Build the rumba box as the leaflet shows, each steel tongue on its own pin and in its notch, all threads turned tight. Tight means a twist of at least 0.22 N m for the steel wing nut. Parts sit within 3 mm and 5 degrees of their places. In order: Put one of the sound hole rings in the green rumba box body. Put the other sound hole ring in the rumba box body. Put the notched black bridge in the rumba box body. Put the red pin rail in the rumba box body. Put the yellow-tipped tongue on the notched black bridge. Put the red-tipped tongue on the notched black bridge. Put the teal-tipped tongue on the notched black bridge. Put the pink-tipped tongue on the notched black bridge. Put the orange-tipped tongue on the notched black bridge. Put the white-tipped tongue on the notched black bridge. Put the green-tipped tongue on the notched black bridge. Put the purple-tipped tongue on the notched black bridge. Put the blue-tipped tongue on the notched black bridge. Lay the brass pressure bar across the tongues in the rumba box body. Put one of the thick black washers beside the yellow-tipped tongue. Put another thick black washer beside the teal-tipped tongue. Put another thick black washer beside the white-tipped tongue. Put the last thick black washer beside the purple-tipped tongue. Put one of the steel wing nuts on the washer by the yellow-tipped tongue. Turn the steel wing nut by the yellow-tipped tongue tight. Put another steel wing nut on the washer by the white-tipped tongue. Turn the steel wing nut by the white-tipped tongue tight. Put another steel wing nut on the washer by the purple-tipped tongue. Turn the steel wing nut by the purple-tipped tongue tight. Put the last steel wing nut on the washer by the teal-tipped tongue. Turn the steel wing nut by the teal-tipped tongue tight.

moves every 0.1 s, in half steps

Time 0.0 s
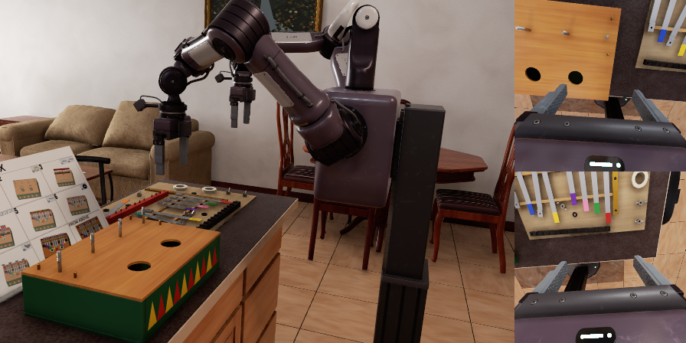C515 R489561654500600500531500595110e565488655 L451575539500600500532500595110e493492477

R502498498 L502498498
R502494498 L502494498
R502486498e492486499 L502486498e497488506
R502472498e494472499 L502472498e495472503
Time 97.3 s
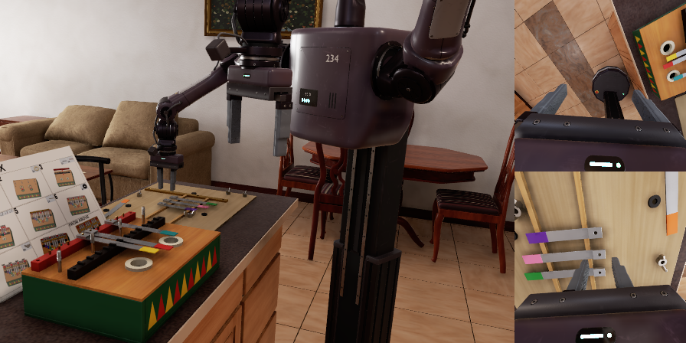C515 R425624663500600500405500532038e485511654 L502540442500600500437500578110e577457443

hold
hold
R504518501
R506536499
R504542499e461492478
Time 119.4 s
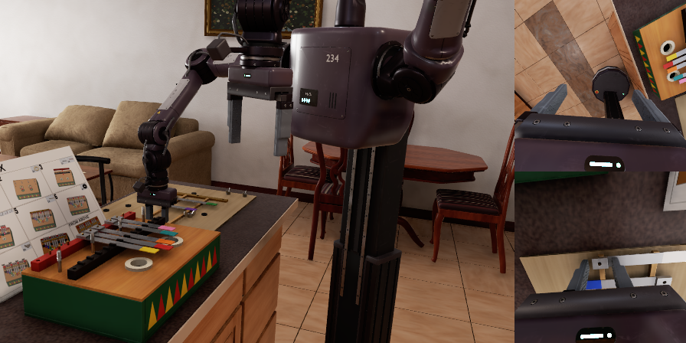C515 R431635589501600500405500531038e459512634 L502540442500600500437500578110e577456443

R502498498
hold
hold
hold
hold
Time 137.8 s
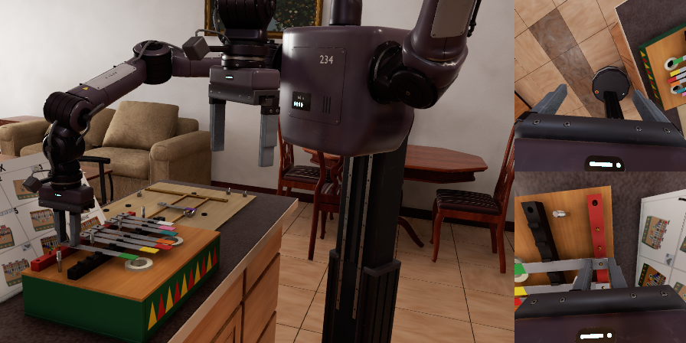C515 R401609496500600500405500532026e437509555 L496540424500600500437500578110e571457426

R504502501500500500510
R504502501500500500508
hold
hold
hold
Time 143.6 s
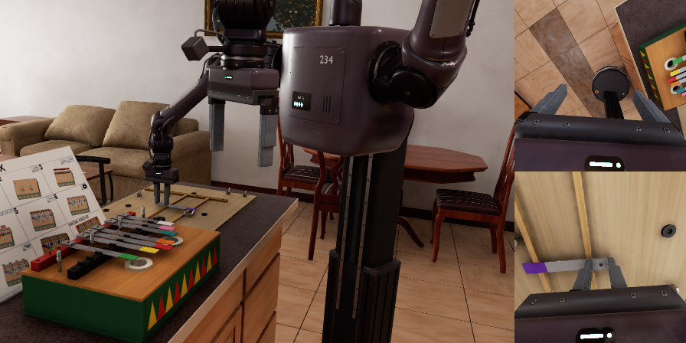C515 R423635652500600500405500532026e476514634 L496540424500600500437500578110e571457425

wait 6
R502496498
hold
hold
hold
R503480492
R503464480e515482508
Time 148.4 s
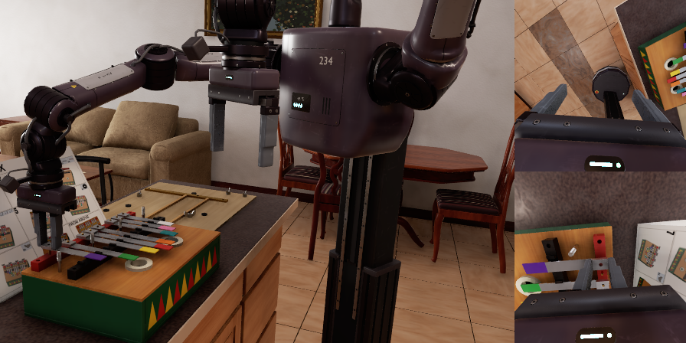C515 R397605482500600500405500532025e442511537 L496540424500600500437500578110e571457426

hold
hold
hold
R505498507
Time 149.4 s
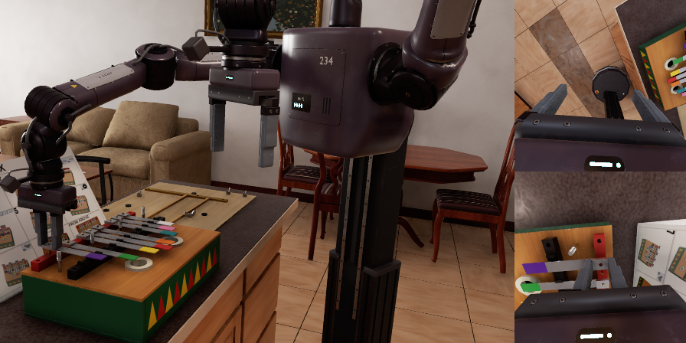C515 R397605483500600500405500532025e442511538 L496540423500600500437500578110e571457426

R503504505
R504508503
R504512503
R506514503
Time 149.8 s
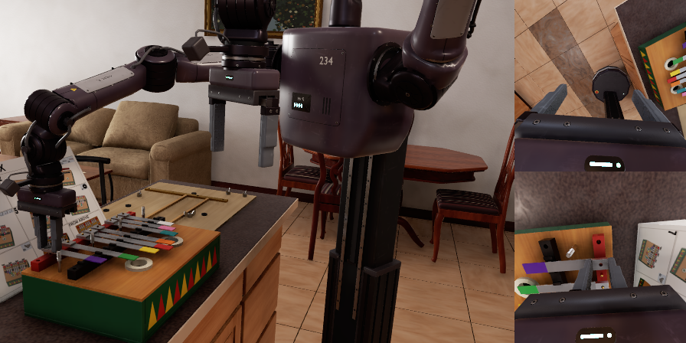C515 R396607483500600500405500532025e442513537 L496540424500600500437500578110e571457426

R506512503
hold
hold
R503500505500500500510
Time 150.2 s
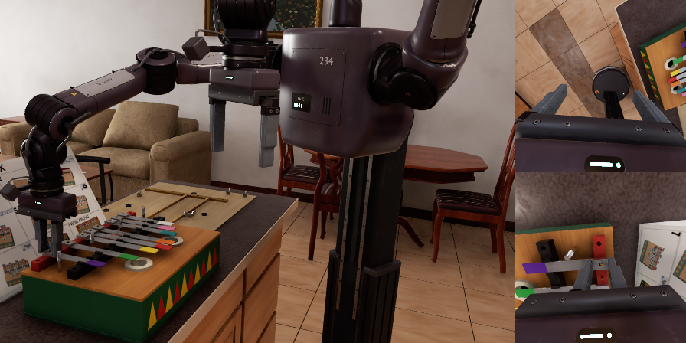C515 R397609482500600500405500532025e443514537 L496540424500600500437500578110e571457426

R503500505500500500508
hold
hold
R504498503
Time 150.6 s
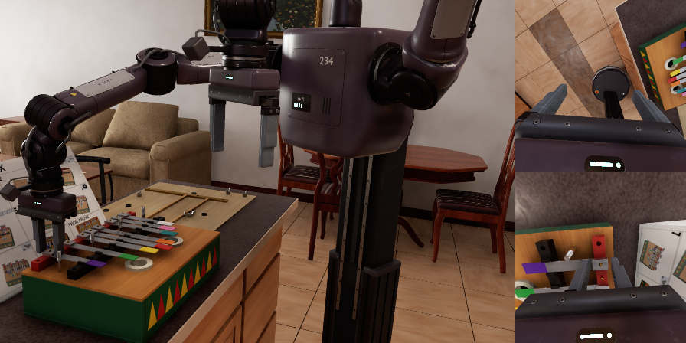C515 R396609483500600500405500532033e443514536 L496540423500600500437500578110e571457426

hold
hold
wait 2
R507476507
R514456514
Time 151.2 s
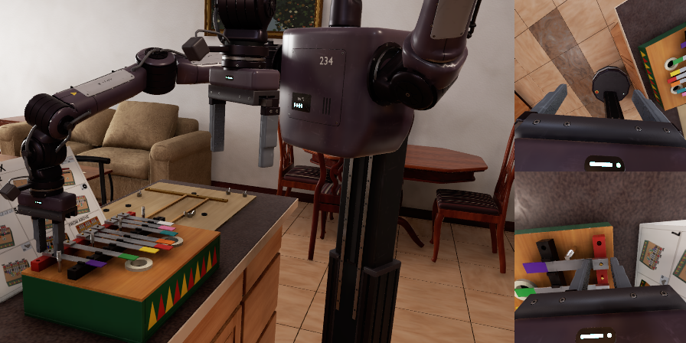C515 R397609483500600500405500531033e442513537 L496540423500600500437500578110e571457426

R527452532
R547458553e472462581
R556464569e478458594
R565472579500500500504e485468597
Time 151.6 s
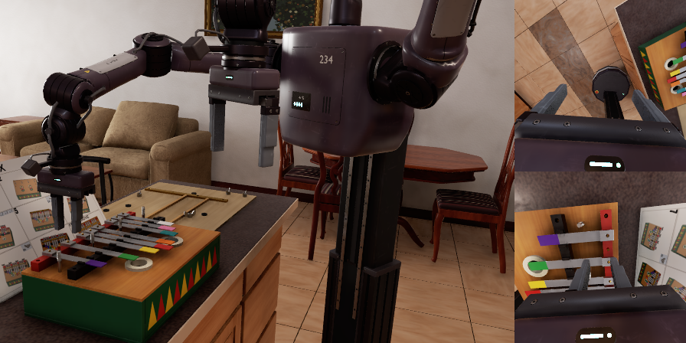C515 R405598492499600500405500532033e437504556 L496540424500600500437500578110e571457426

R568484585e494480594
R568490587500500498500
R568496589
R563496590
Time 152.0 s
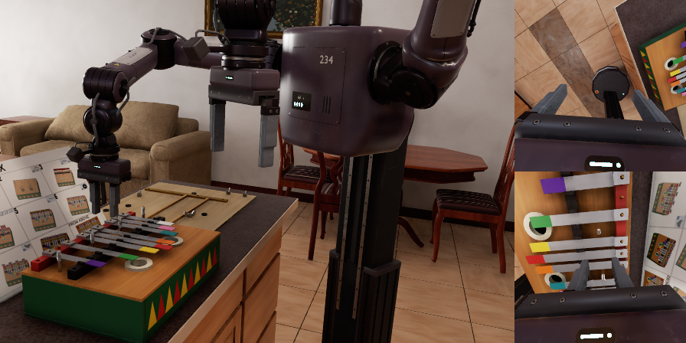C515 R417596509499600500405500532037e437501579 L496540424500600500437500578110e571457426

R556500595
R548498600
R539498603
R533500606
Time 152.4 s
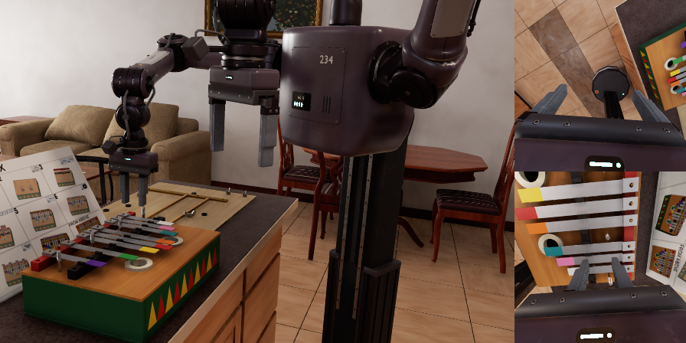C515 R429595533500600499405500532037e444504602 L496540424500600500437500578110e571457426

R522500607
R510500607
R494512604
R485526601
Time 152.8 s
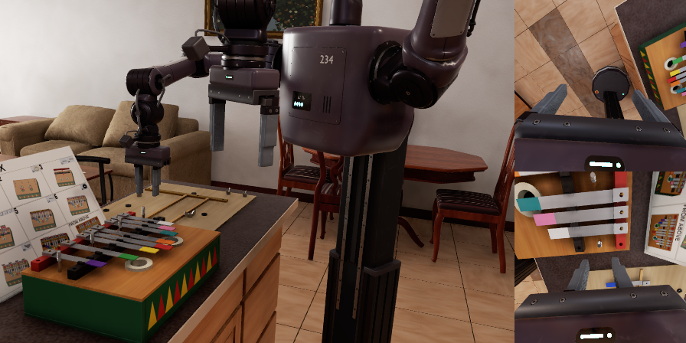C515 R432596554500600499405500532037e459508622 L496540424500600500437500578110e571457426

R478538596
R472544593e544516531
R468546590
R465546588
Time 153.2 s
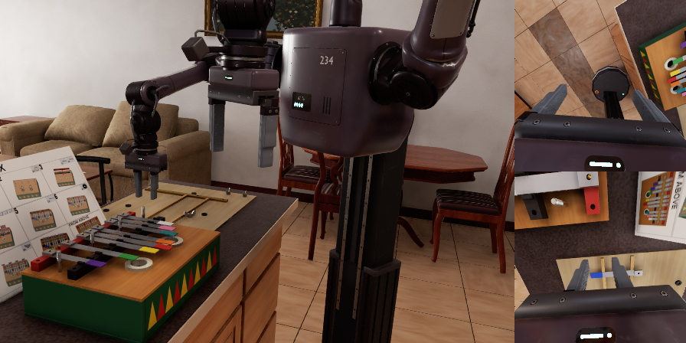C515 R425606578500600500405500532037e470512630 L496540424500600500437500578110e571457426

R460546589
R459544587
R457544585
R455544582
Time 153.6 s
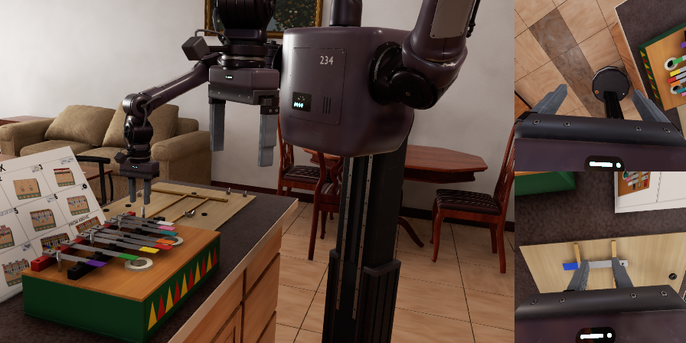C515 R416617597501600500405501532037e470511631 L496540424500600500437500578110e571457426

R461538573
R471528558
R485514534
hold
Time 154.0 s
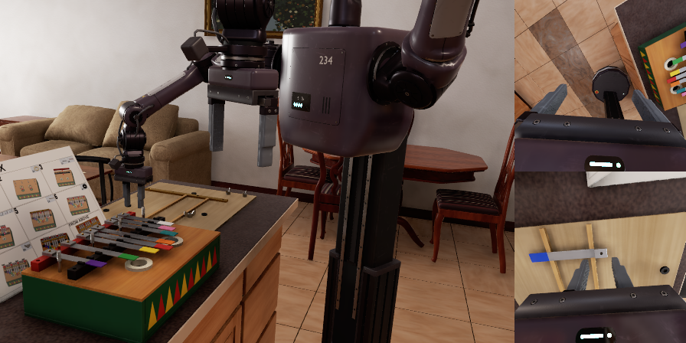C515 R408624610501600500405501532037e467511628 L495540424500600500437500578110e571457426

hold
hold
hold
hold
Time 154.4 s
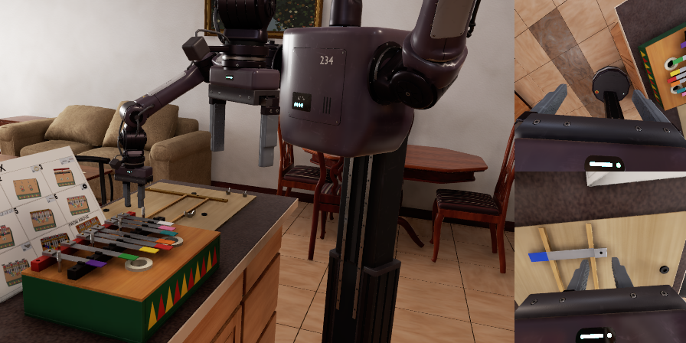C515 R409624610500600500405500532037e467511628 L496540424500600500437500578110e571457426

R500500498
R501500496500502500500
hold
hold
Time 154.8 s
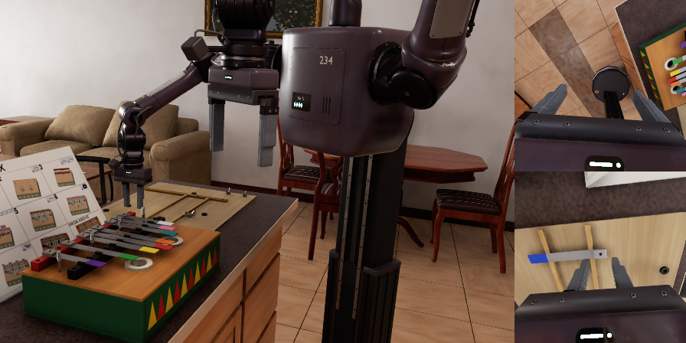C515 R408624609500600500405500532037e466511628 L496540424500600500437500578110e571457426

R502516498
R502536498500498502500
R502542498
R502538498
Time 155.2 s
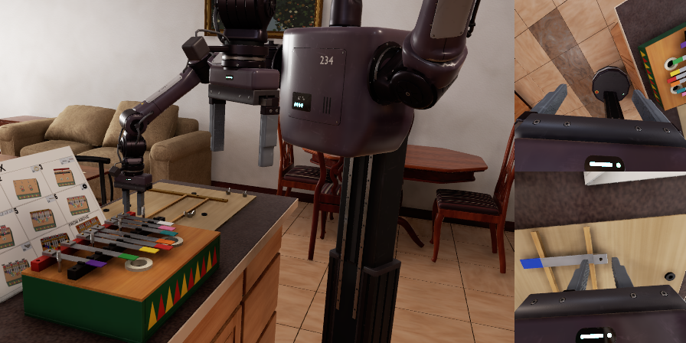C515 R408631609500600500405500532037e462511625 L496540424500600500437500578110e571457426

R504524501
R504510501
R504502501500500500500
hold
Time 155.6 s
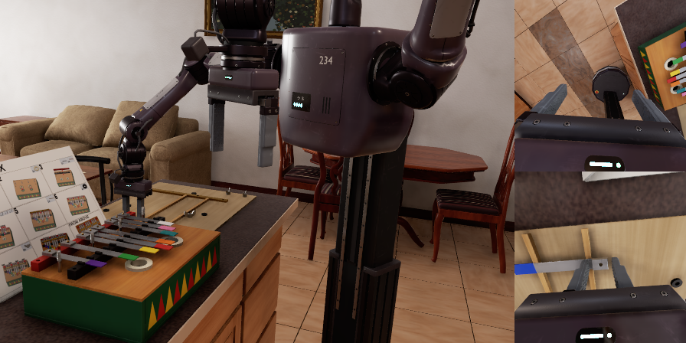C515 R408635609500600500405500532037e460512623 L496540424500600500437500578110e571457426

hold
R502496498500500500462
hold
hold
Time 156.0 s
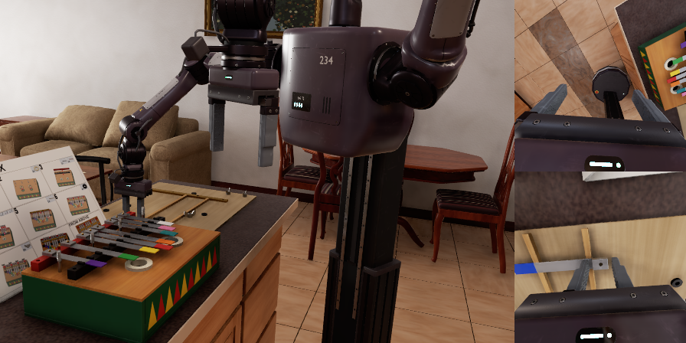C515 R408635609500600500405500532037e460512623 L496540424500600500437500578110e571457426

hold
hold
hold
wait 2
R507482495
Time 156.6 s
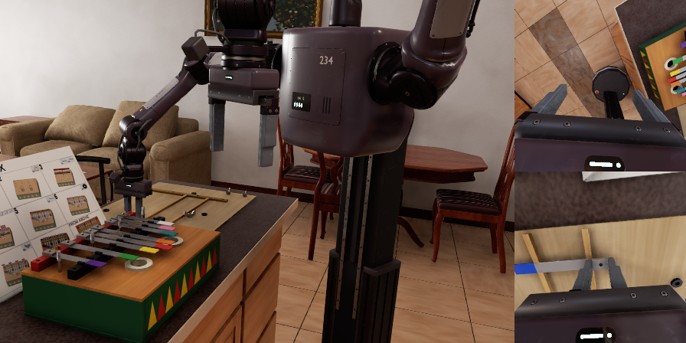C515 R408635609500600500405500532026e460512623 L496540424500600500437500578110e571457426

R516466486
R536460465
R557460442
R567460429e525490522
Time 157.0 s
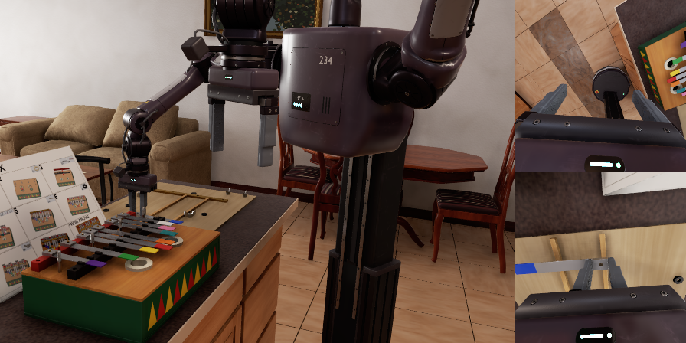C515 R413628604500600500405500532026e467511629 L496540424500600500437500578110e571457426

R572460426
R572460424
R568460423
R566460423
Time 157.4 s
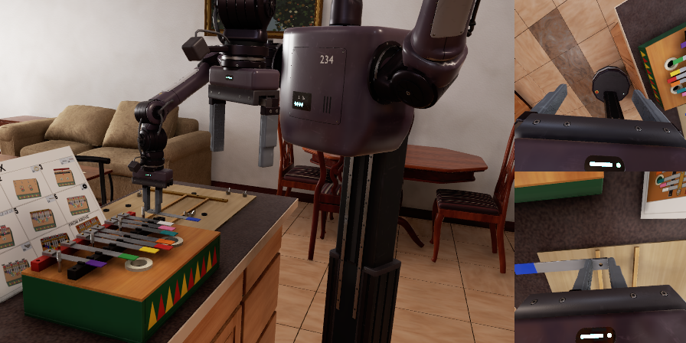C515 R430618585499600500405499532026e472509632 L496540424500600500437500578110e571457426

R564460421
R559458416
R553456413
R548458410
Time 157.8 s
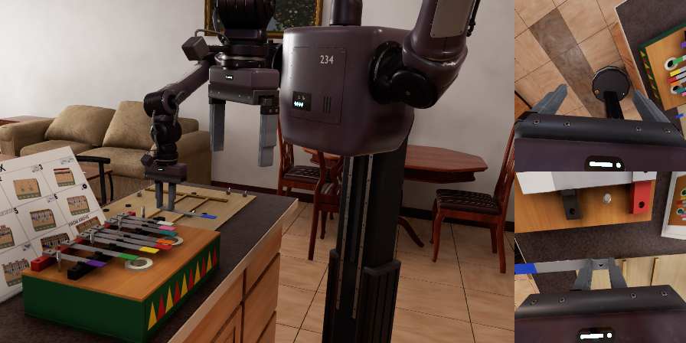C515 R442609566500600500405500532026e467509629 L496540424500600500437500578110e571457426

R538460409
R516470405
R492478402e418498411
R472482401e424490400
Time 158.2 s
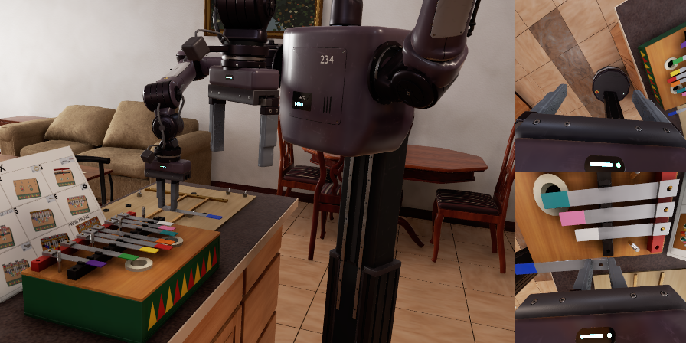C515 R446603548500600500405500532026e452509614 L496540424500600500437500578110e571457426

R462484401
R458484403
R455484406
R449486407
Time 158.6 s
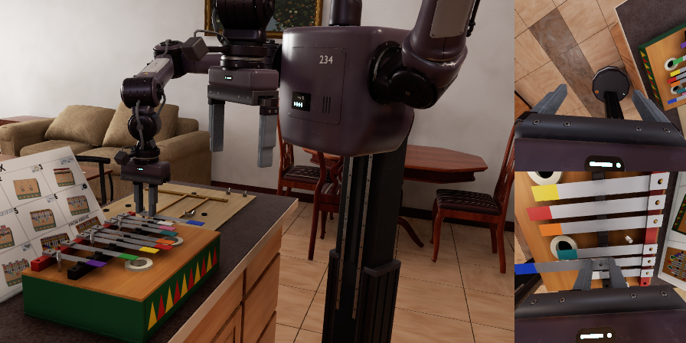C515 R436600524500600500405500532026e440508594 L496540424500600500437500578110e571457426

R443488411e474478401
R435492420e482466402
R424494426e490470407
R419498433e496488408
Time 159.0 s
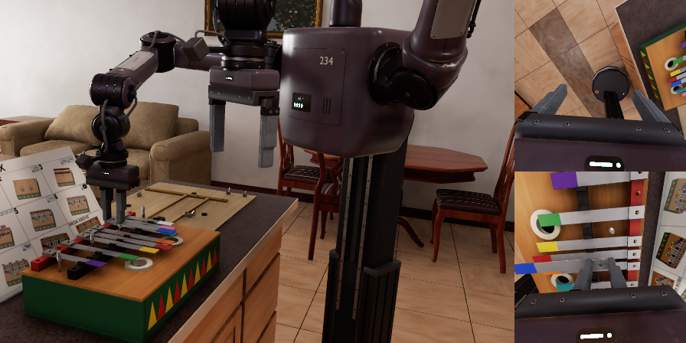C515 R421599506501600500405500532026e436502573 L496540424500600500437500578110e571457426

R417500435
R420512439
R427520445
R449526462
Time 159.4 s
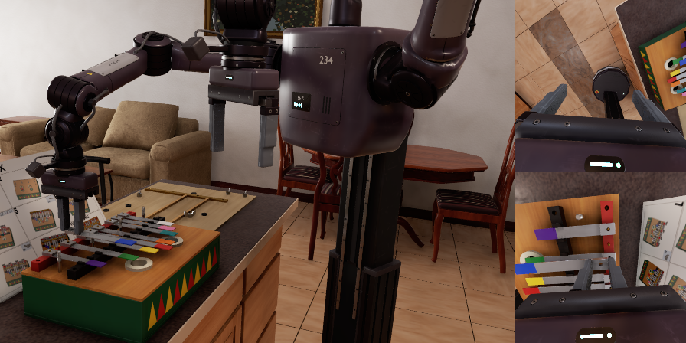C515 R405600493501600500405501532026e437505552 L496540424500600500437500578110e571457426

R472528482
R490518497
hold
hold
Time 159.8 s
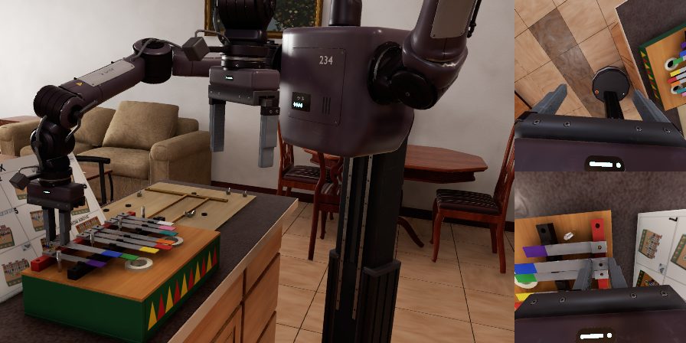C515 R398605488500600500405500532026e439508547 L496540423500600500437500578110e572457426

hold
hold
hold
R506500503
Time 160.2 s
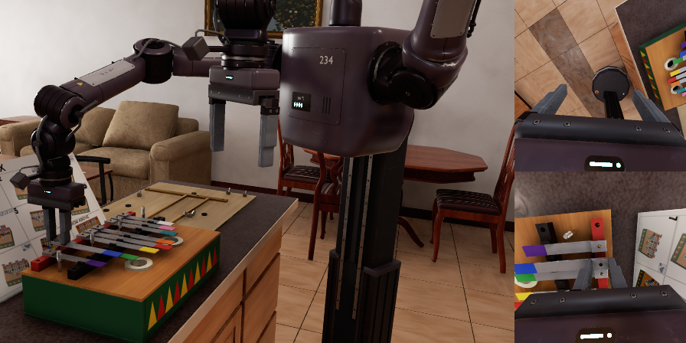C515 R398605489500600500405500532026e439508547 L496540424500600500437500578110e571457426

hold
hold
R503496505
hold
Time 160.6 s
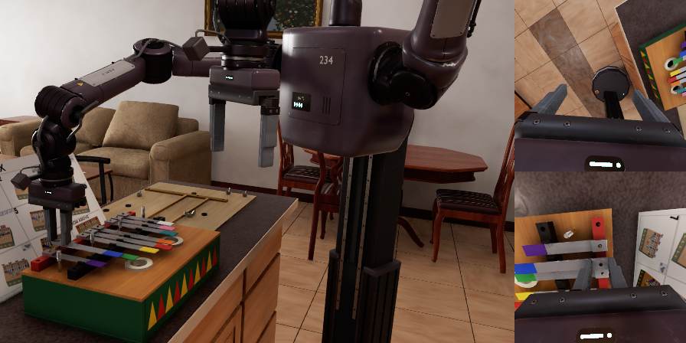C515 R399605489500600500405500532026e438508547 L496540424500600500437500578110e571457426

hold
R502500502
R502504500
R502508500
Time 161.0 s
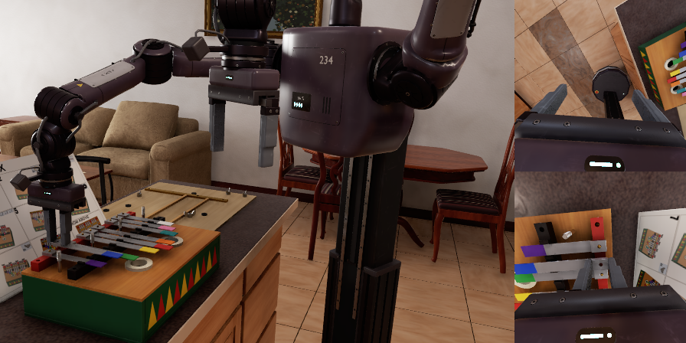C515 R399606489500600500405500532026e439509547 L496540424500600500437500578110e571457426

R502510502
R504512503
R504514503
R504508503
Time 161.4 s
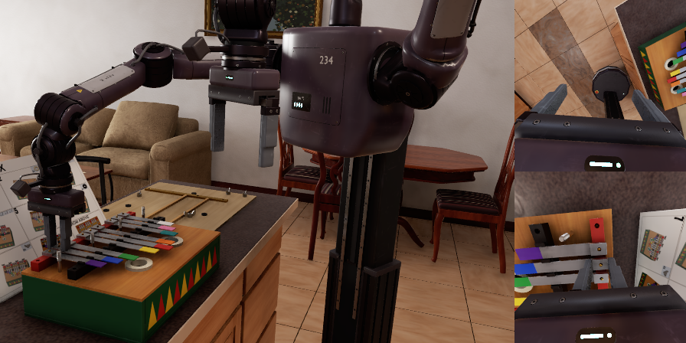C515 R398609489500600500405500532026e439510546 L496540424500600500437500578110e571457426

hold
hold
R504502503500500500510
R504502503500500500508
hold
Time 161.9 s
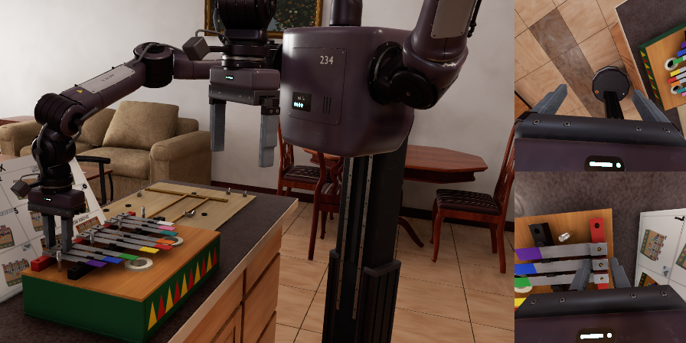C515 R398609489500600500405500532035e439511546 L496540424500600500437500578110e571457426

hold
hold
hold
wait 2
R505478507500502500500
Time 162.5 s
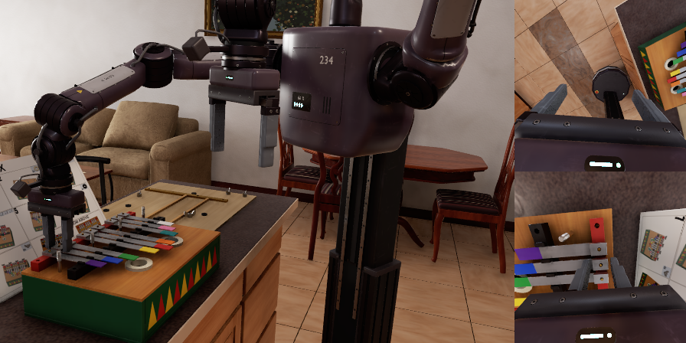C515 R399609489500600500405500532034e439511545 L496540424500600500437500578110e571457426

R506458513500504500500
R506452529498508502500
R511456550500512500500e486470554
R514462571500516500500e490472569
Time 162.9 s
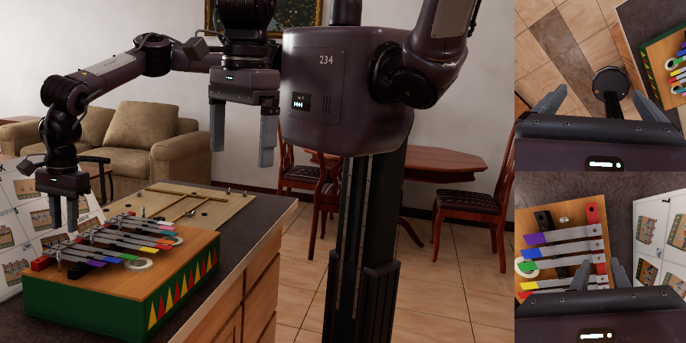C515 R400599497500600499408500538034e437505556 L496540423500600500437500578110e571457426

R514470583500520500506
R518484596500526498500
R519496604500528498500
R518504608500528500500
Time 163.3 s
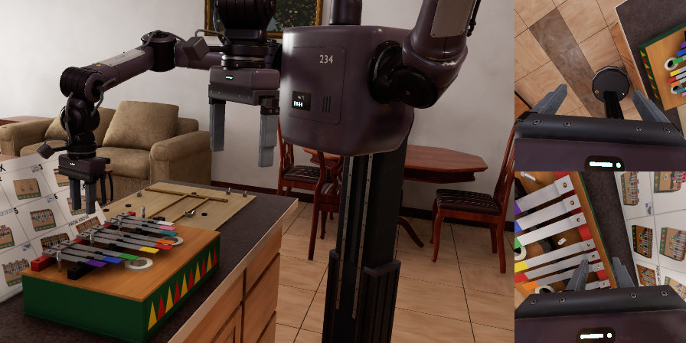C515 R403597518500600499417500556040e436503577 L496540424500600500437500578110e571457425

R520506608500528500500
R520506606500528500500
R520506606502528500500
R520508606502528500500
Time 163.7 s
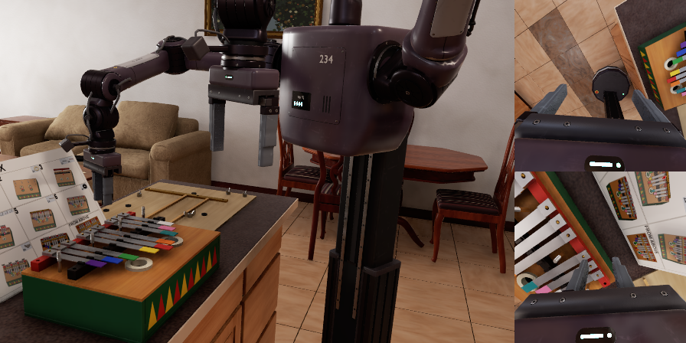C515 R407598539499600499429500571040e443505600 L496540424500600500437500578110e571457425

R521510604500526500500
R521512604500526498500
R521512604500528498500
R521516604500528500500
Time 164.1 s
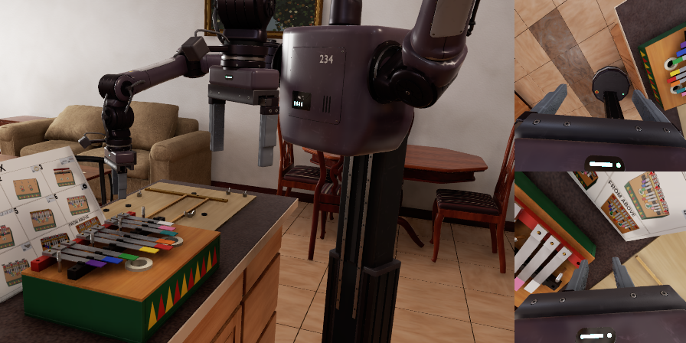C515 R411602565500600499448501585040e454508617 L496540424500600500437500578110e571457426

R521518604502528500500
R521520604502526500500
R519522604500526500500e558514543
R519522604500528500500e555518537
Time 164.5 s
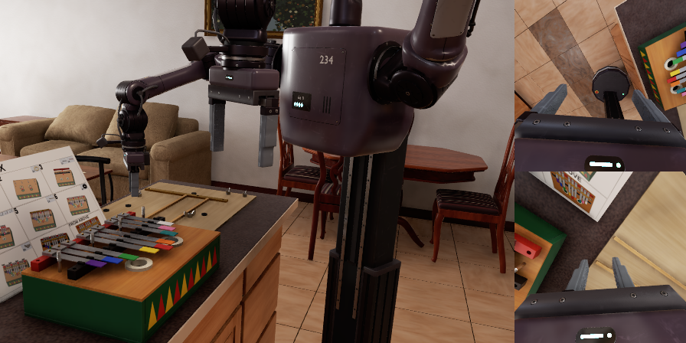C515 R415606586500600500464500593040e468510629 L496540424500600500437500578110e571457426

R519520602500528500500e554514532
R519522602500528500500e552508528
R521524604502526500500
R521522604502526500500
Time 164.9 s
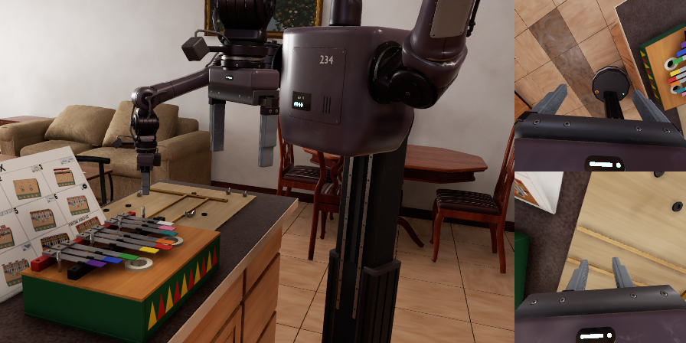C515 R418611609500600500484500599040e480513636 L496540424500600500437500578110e571457426

R519520602500528500500
R521522604500528500500
R519522604502526502500e525504508
R519522604502526500500e514506504
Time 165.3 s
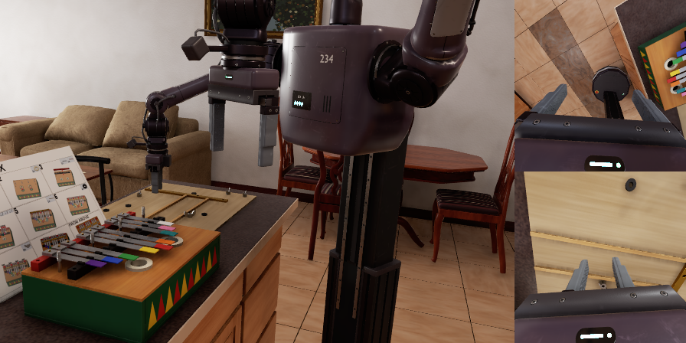C515 R423617635500600500508500600040e488513639 L496540424500600500437500578110e571457425

R519522602500528500500e508508501
R519522602500526500500
R519520602502524500500
R519522602502518500500
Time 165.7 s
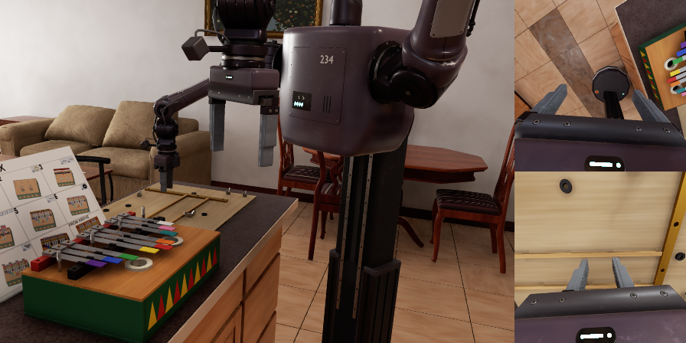C515 R426622655501600500525500597040e488514639 L496540424500600500437500578110e571457426

R519522600500512500500
R516518585500508502500
R512512567
R509504538502500500500
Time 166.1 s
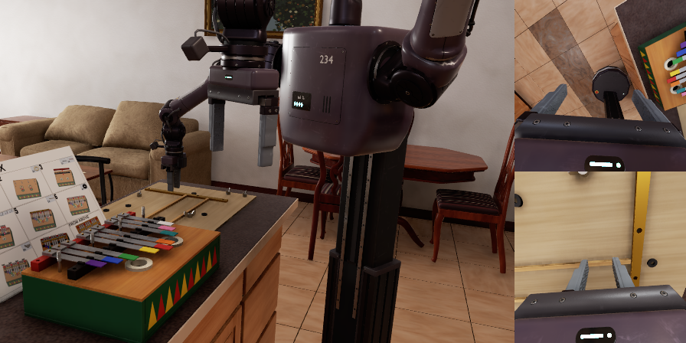C515 R429627675500600500531500595040e481517636 L496540424500600500437500578110e571457426

hold
hold
hold
hold
hold
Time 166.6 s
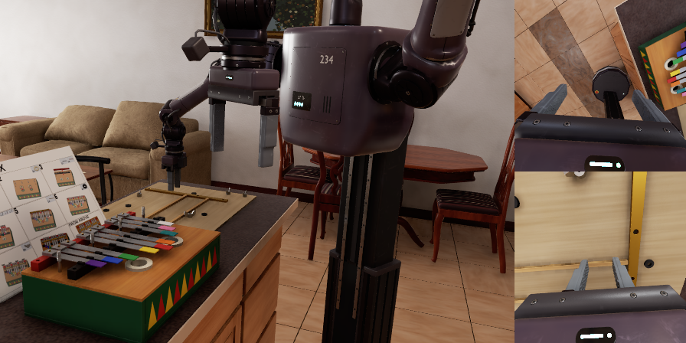C515 R429627675500600500531500595040e480517636 L496540424500600500437500578110e571457425

hold
R503496496
hold
hold
hold
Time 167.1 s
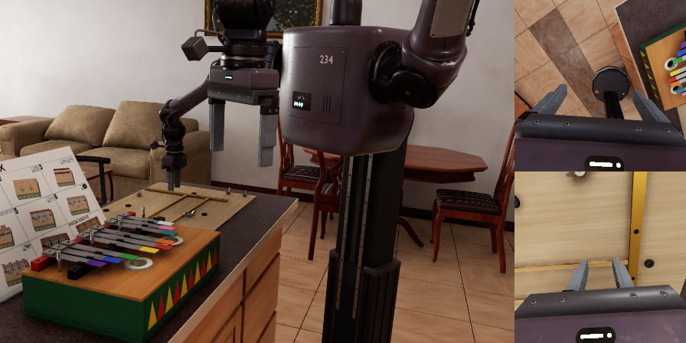C515 R429627675501600500531500595040e480517636 L496540424500600500437500578110e571457426

hold
B492495500
B480486500
B470479501
